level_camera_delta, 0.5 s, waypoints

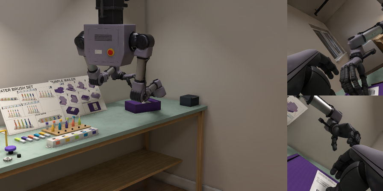R 3 596 2906, -33 76 56, -39 -66 65, 25, tips 15 25 125, 22 65 125, 5 64 125, -12 65 122, -32 66 109. L -52 510 2965, 57 76 -32, -66 66 37, 47, tips 15 -16 125, 23 -78 126, 5 -78 126, -14 -78 122, -35 -78 110. Base. Camera 693, 0 19 98, 100 0 0

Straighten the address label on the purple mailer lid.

R516512473500499500503t500498500i500500500r500500500l500500500 L501501499500500500499t500500500i500500500m500500500r500500500l500500500 B500500500
